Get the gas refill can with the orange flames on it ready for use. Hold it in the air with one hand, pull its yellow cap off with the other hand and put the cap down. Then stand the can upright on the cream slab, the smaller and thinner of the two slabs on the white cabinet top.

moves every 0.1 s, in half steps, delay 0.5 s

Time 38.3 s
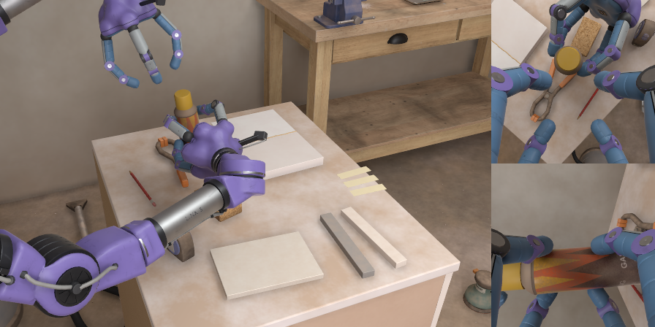C533 R461658537451508587449578464069t500454678i544498678m498543678r455502678 L448625540537592491524481405075t500547679i547500679m500453679r453500679

Rt500509497i489510496m509489496
hold
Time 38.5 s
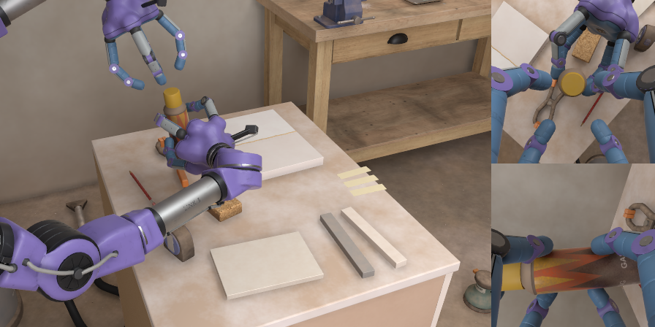C533 R457658539446508584452579461069t500454678i544498678m498543678r455502678 L450626540540591490521480404075t500547679i547500679m500453679r453500679

L502502499t500494500i495500500m500505500r505500500
L503512497503500501500
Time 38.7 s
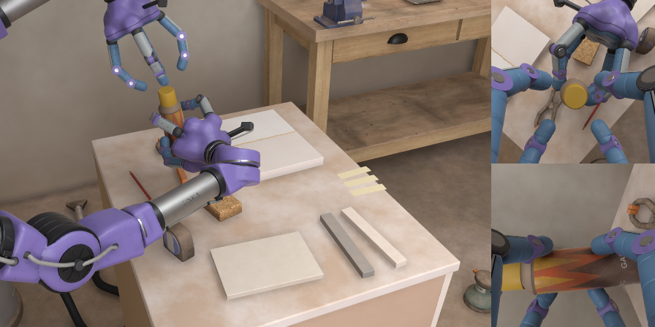C533 R456658540444508582454579460069t500454678i544498678m498543678r455502678 L450626540541590490521480404075t500547679i547500679m500453679r453500679

L505526496505500502500t500494500i495500500m500505500r505500500
Rm510489496 L505536496505500502500t500494500i494500500m500506500r506500500
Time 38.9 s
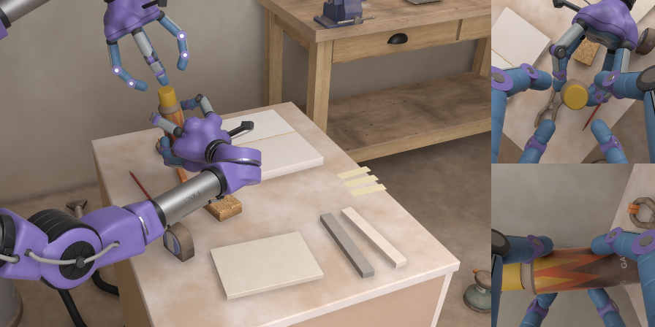C533 R456658540443509582454579460069t500454678i544498678m498543678r455502678 L450626540541590490521480404075t500547679i547500679m500453679r453500679

L506540498505500502500t500494500i495500500m500505500r505500500
L506536498t500494500i494500500m500506500r506500500
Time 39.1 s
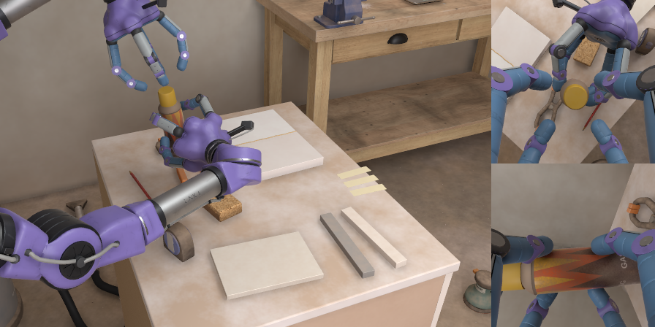C533 R456658540443509582454579460069t500455678i544498678m498543678r455502678 L450626540541590490521480404073t500546679i547500679m500453679r453500679

L504530500503500501500t500494500i494500500m500506500r506500500
L503520501t500494500i494500500m500506500r506500500
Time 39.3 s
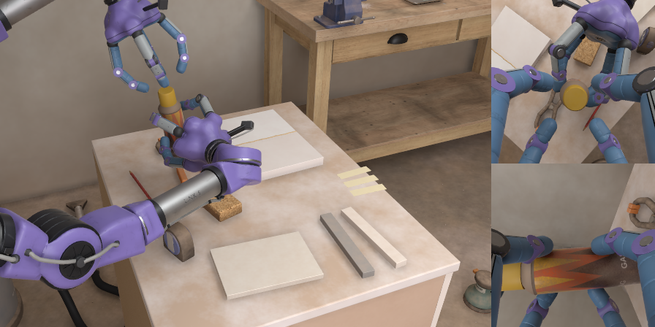C533 R456658540443509582454579460069t500455678i544498678m498543678r455502678 L451629540541591491521481404065t500542679i543500679m500457679r457500679

L503514501t500494500i494500500m500506500r506500500
Lt500494500i494500500m500506500r506500500
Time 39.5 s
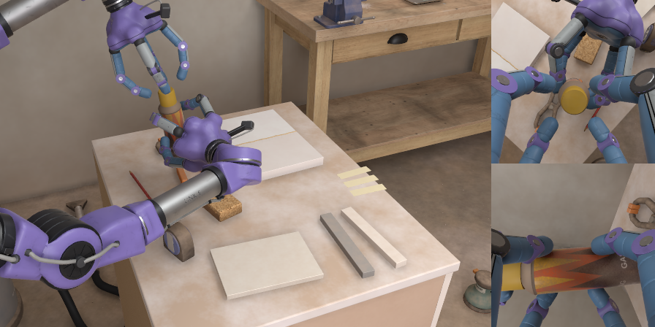C533 R456658540444509582454579460069t500455678i544498678m498543678r455502678 L451632540540591492521483404060t500539679i541500679m500459679r459500679

Lt500494500i494500500m500506500r506500500
L498500501t500494500i494500500m500506500r506500500
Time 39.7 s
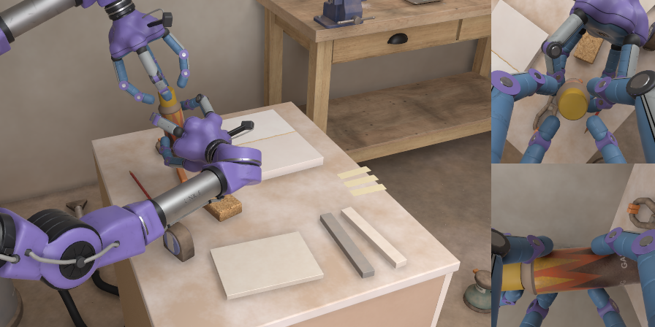C533 R456658540444509582454579460069t500455678i544498678m498543678r455502678 L452636540539592493521484404052t500535679i537500679m500463679r463500679

Lt500499499i494500499m500506499r506500499
Lt500497499i498500499m500502499r502500499
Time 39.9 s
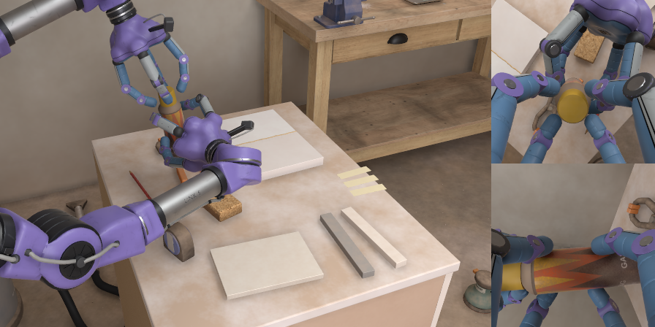C533 R456658540444509582454579460069t500455678i544498678m498543678r455502678 L452638540539592494521484403044t500531679i533500679m500467679r467500679

Lt500489494i487500493m500513493r513500493
Lt500481491i476500487m500524487r524500487
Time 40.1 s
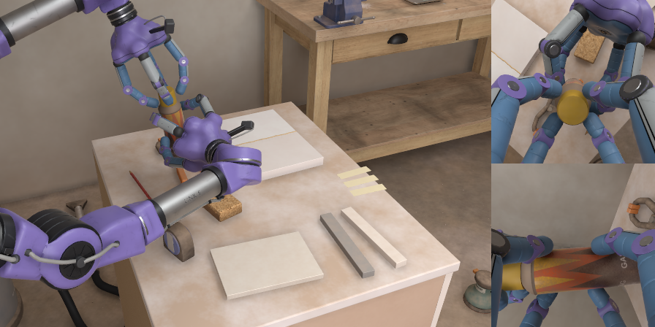C533 R456658540444509582454579460069t500454678i544498678m498543678r455502678 L452638540539592494521484403038t500527680i530500679m500470679r470500679

Lt500476486i468500480m500532480r532500480
Lt500477487i469500482m499532481r531500482
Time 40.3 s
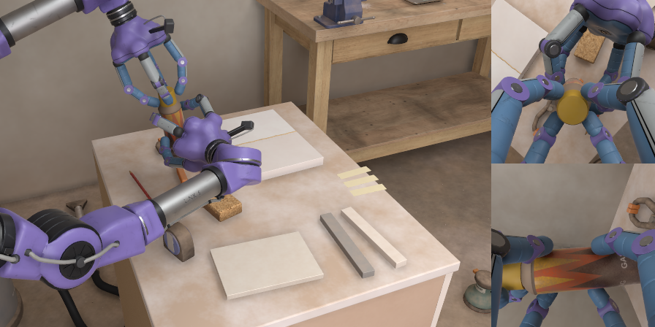C533 R456658540444509582454579460069t500455678i544498678m498543678r455503678 L452638540539592494521484404035t500526680i528500680m500472680r472500680

Lr530500482
Li470501482
L500496500
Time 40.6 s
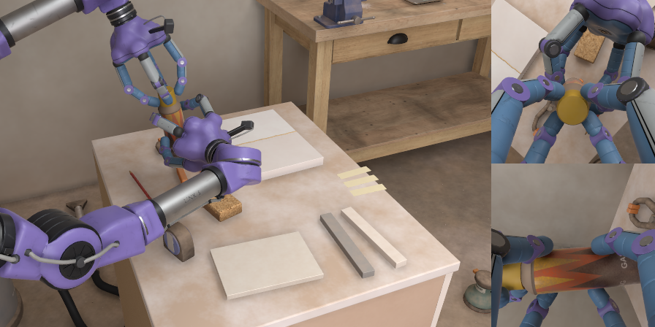C533 R456658540444509582454579460069t500455678i544498678m498543678r455502678 L452638540539592494521484404032t500525679i526500678m501473679r474500678

L499492498
L499486498
R500502500 L499480498
L499470496
L496464495
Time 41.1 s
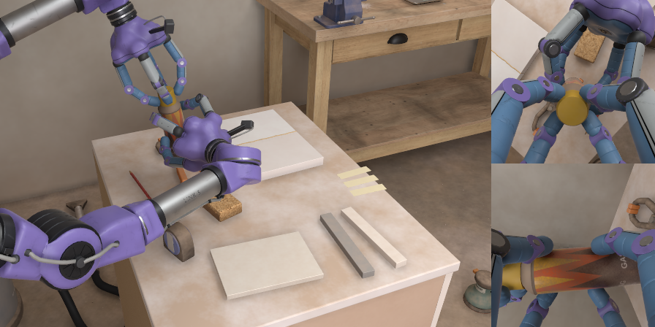C533 R456658540444509582454579460069t500454678i544498678m498543678r455502678 L452638540539592494521485403031t500524679i526499678m501473678r474500678

L496466495
L497464497
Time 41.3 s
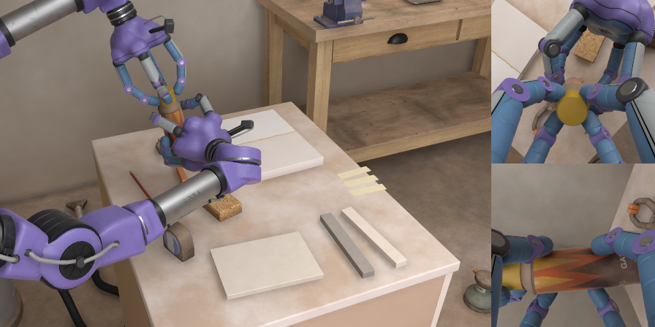C533 R456657540443509582454580460069t500455678i544498678m498543678r455502678 L452638540539592494521485404031t500524679i526499678m501473678r474500678

L499472496
hold
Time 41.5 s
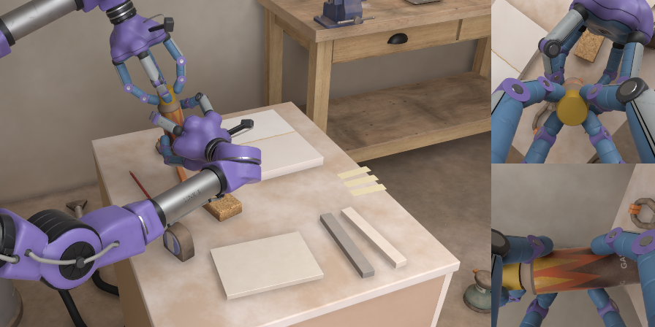C533 R456658540444509582454579460069t500455678i544498678m498543678r455502678 L452635539539592494521485403031t500524679i526499678m501473678r474500678

hold
hold
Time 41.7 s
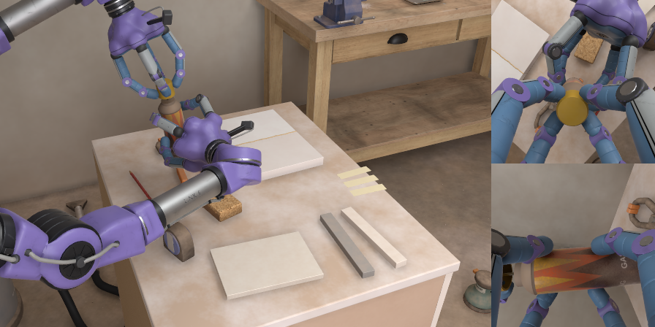C533 R456658540444509582454579460069t500455678i544498678m498543678r455502678 L451632539540592494521485403031t500524679i526499678m501473678r474500678

R507500486498502501500 L491510510498498501500
R519500471498504501500 L482522520497494503500
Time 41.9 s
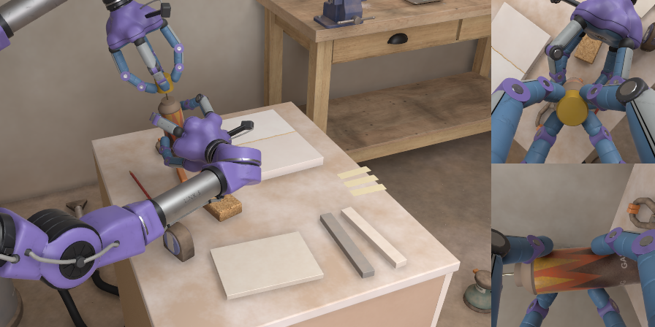C533 R456658540443509582454579460069t500455678i544498678m498543678r455502678 L451628539540592494521485403031t500524679i526499678m501473678r474500678

R530502456499506503500 L469536530495492504500i470502482m498531481r530499482
R538500444499508503500 L463548536495492504500
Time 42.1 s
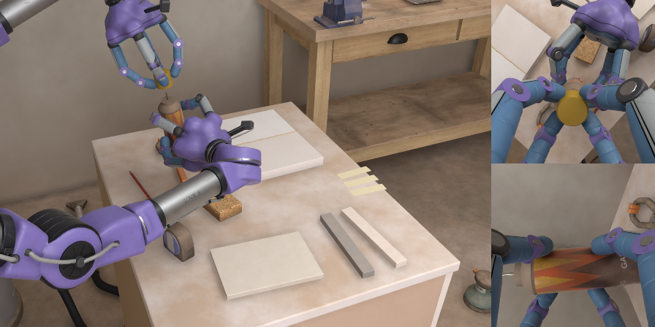C533 R456658540444509582454579460069t500455678i544498678m498543678r455502678 L451627538539592494521484403031t500524679i526499678m501473678r474500678

R547502428497510503500 L451564545494488507500
R555502416497510503500 L448574548492486507500
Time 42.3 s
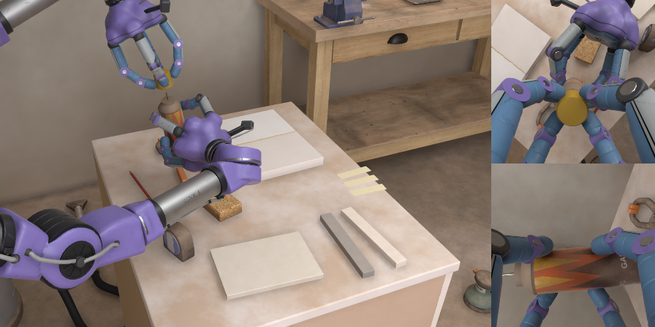C533 R456658540444509582454579460069t500455678i544498678m498543678r455502678 L451627538539592494521484404031t500524679i526499678m501473678r474500678

R560504412498510505500 L447584547493486505500
R559504414498510505500 L449588544494484502500
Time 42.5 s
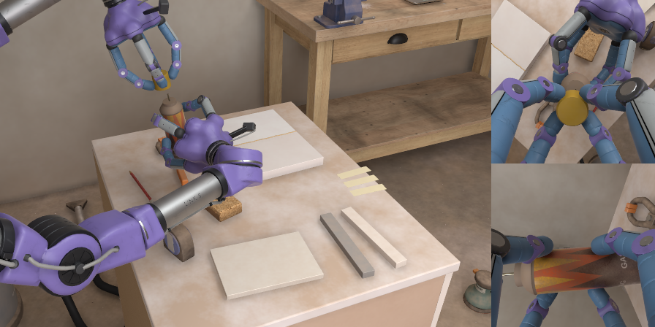C533 R459658536445509583453579460069t500455678i544498678m498543678r455502678 L448630541538592493524483404031t500524679i526499678m501473678r474500678

R558504413500512504500 L450592541494482502500
R558504413499512503500 L454590542496480501500
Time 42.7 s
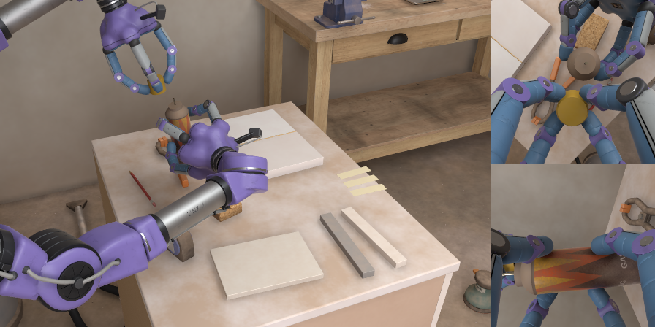C533 R463658530448510585451578461069t500455678i544498678m498543678r455502678 L444636545537593493527482406031t500524679i526499678m500473678r474500678

R560506412497512503500 L455590544497480499500
R559506414497512503500 L454590546497480499500
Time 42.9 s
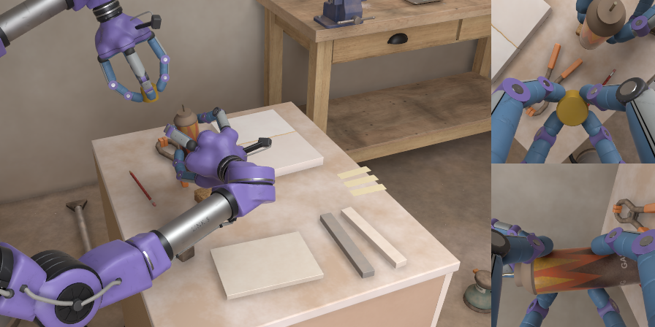C533 R469658520451510587449577462069t500455678i544498678m498543678r455502678 L438644551535593492533480408031t500524679i526499678m500473678r474500678

R558508413498510505500 L451588550497480499500
R558508413498510505500 L451584550498480501500
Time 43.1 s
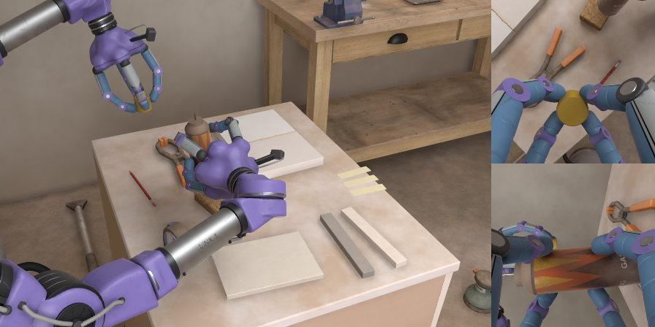C533 R476659512455511588446575463069t500455678i544498678m498543678r455502678 L433654555535593492539478410031t500524679i526499678m500473678r474500678

R558508413497512503500 L455576544498484501500
R557508415497512503500 L463568536500486500500
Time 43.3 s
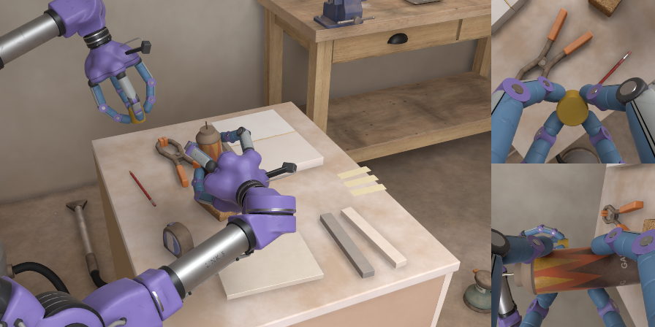C533 R482659502459511590443575465069t500455678i544498678m498543678r455502678 L428663559535593493545477414031t500524679i526499678m500473678r474500678

R550506426497510503500 L472558526501490502500i470503482r529498482
R540506439499508503500 L481548516501494502500
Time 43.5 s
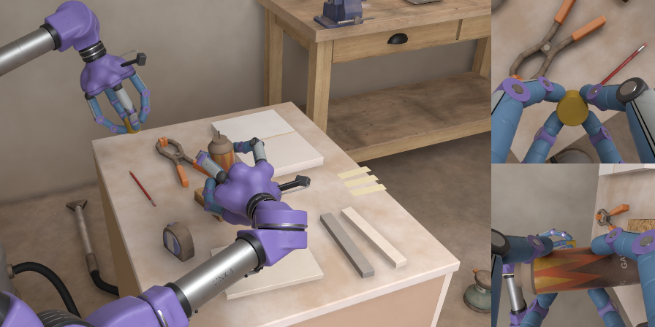C533 R489660493463512592441573467069t500455678i544498678m498543678r455502678 L423673565536593494551475418031t500524679i526499678m500473678r474500678

R530504456499506503500 L488534509
R521504470 L493526505
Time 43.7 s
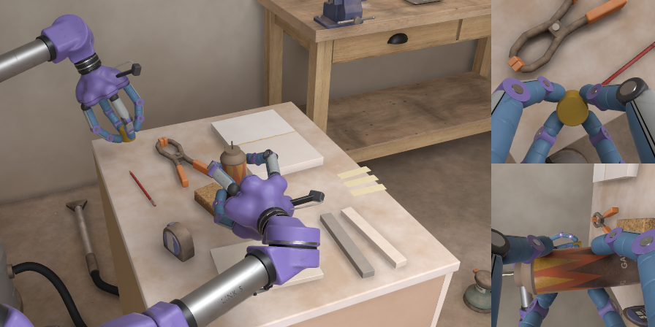C533 R495661484466512593438572468069t500455678i544498678m498543678r455502678 L417682570536593496557475422031t500524679i526499678m500473678r474500678

R511500485500502500500 L499516503
R504500494 L501508502
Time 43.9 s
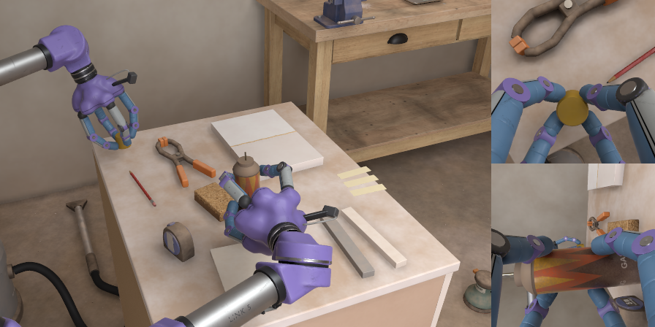C533 R501662475470513594436571470069t500455678i544498678m498543678r455502678 L414689573536593497560474425031t500524679i526499678m500473678r474500678

L500502500
L500502500500498500500
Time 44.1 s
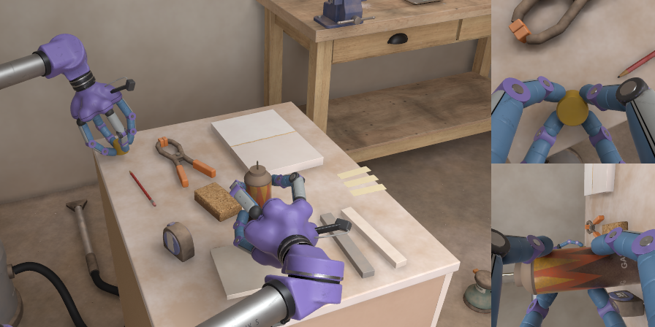C533 R505663469472513595435570471069t500455678i544498678m498543678r455502678 L412693575536593498562475425031t500524679i526500678m501473678r474500678

hold
hold
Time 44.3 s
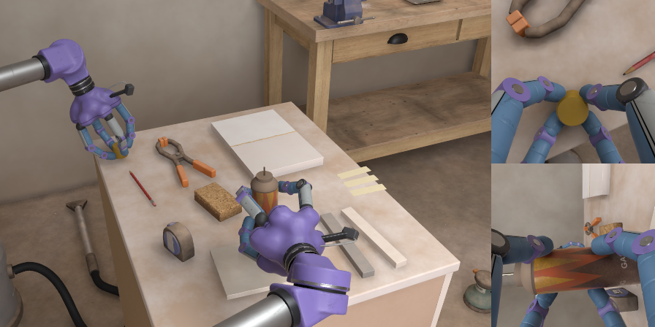C533 R507663466473514595434570472069t500455678i544498678m498543678r455502678 L411696575536593498562475425031t500524679i526500678m501473678r474500678

hold
hold
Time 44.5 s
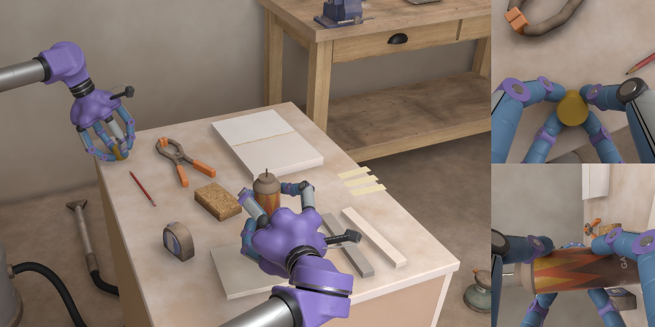C533 R507663466474514596434570472069t500455678i544498678m498543678r455502678 L411696575536593498562475425031t500524679i526500678m501473678r474500678

L500498500t500488494i484502492m498517492r516499492
L500496500t500501500i499500500m500501500r501500500
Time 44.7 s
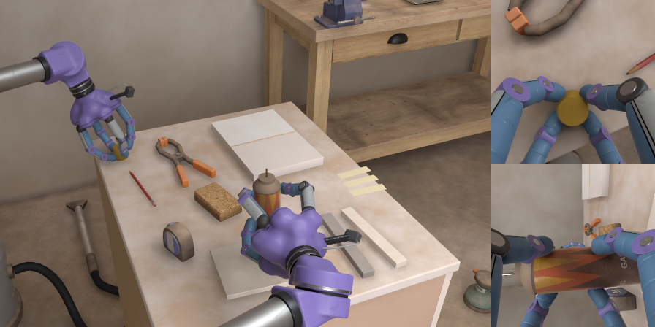C533 R507663466474514596434570472069t500455678i544498678m498543678r455502678 L411696575536593498562475426031t500524679i526500678m501473678r474500678

Lt500502500i502500500m500498500r498500500
L500498500t500504500i504500500m500496500r496500500
L500494500t500511499i510500499m500490499r490500499
R500502500 L498486501t500513500i512500500m499488500r487500500
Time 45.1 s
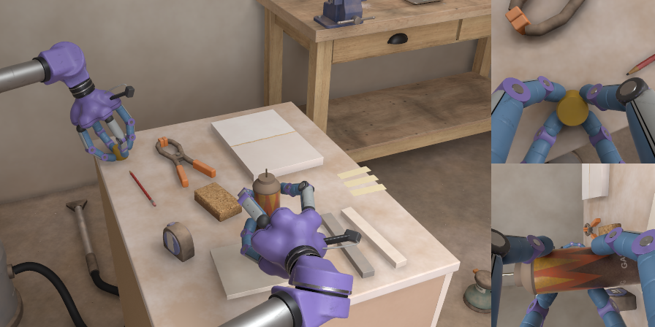C533 R507663466474514596434570472069t500455678i544498678m498543678r455502678 L411696575536593498562475426032t500524679i526500678m501473678r474500678

R500512500499496498500 L491470506t500509500i508500500m499493500r492500500
R503526501499494498500 L480458510498500501500t500503501i503500501r497500501
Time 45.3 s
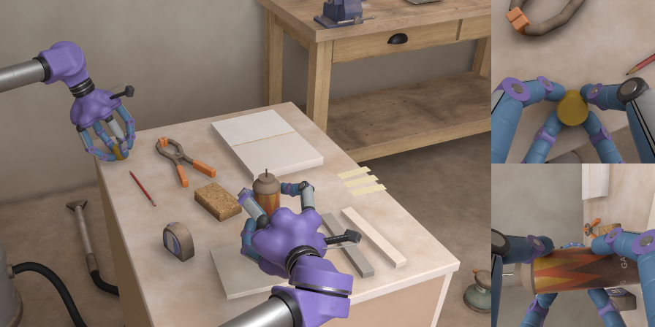C533 R507663466474514596434570472069t500455678i544498678m498543678r455502678 L411696575536593498562475426035t500526679i528500679m501472679r473500679

R503534501499492498500 L471446518t500499500
R501538502497490497500 L459438522497500503500
